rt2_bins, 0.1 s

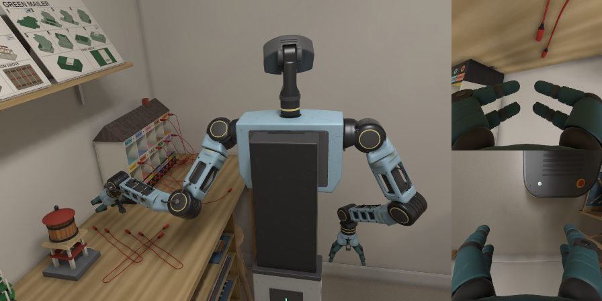R 264 -199 658, 0 0 -100, 0 100 0, 112, tips 19 -66 131, 19 66 131, -19 66 131, -19 -66 131. L 66 779 957, 34 64 -69, -88 47 0, 18, tips 19 17 109, 19 -17 109, -19 -17 109, -19 17 109. Base. Camera -1065 -129 1681, 89 28 -36, 27 -96 -8

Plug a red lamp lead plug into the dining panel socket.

0 128 128 128 128 128 128 0 128 128 128 128 128 128 128 128 128 128 128 128 125 130 119 128 128 126 214 128 128 128 128 128 128 128 128 128 128 128 128 128 128 128
